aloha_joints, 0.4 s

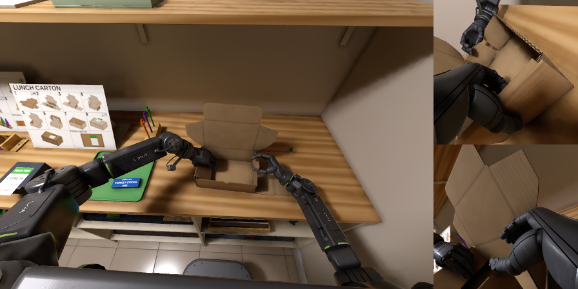R joints 4 24 -12 80 -47 49 142, 492 -130 88, 3 99 -10, 95 0 32, 32, tips 14 16 104, 18 60 105, 4 62 106, -5 67 104, -33 105 70. L joints 50 39 -71 91 -93 49 122, 494 77 45, 18 -6 -98, 4 100 -6, 47, tips 13 -10 104, 18 -71 105, 3 -69 105, -11 -69 102, -23 -70 92. Torso joints 845. Base. Head 3 50. Camera 129 4 631, 64 3 -77, 5 -100 0
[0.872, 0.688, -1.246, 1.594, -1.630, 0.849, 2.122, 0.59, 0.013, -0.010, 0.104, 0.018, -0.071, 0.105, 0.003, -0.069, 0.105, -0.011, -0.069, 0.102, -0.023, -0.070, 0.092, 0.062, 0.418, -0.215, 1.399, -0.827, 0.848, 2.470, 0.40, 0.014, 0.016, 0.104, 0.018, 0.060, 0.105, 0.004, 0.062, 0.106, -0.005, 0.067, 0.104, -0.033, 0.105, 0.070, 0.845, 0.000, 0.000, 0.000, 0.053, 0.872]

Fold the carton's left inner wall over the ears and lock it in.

[0.795, 0.738, -1.209, 1.606, -1.586, 0.744, 1.984, 0.42, 0.013, -0.020, 0.103, 0.018, -0.064, 0.105, 0.003, -0.066, 0.105, -0.011, -0.062, 0.102, -0.023, -0.064, 0.092, 0.056, 0.410, -0.213, 1.386, -0.825, 0.853, 2.462, 0.54, 0.007, 0.004, 0.103, 0.018, 0.060, 0.105, 0.003, 0.062, 0.106, -0.007, 0.065, 0.104, -0.032, 0.105, 0.070, 0.844, 0.000, 0.000, 0.000, 0.053, 0.872]
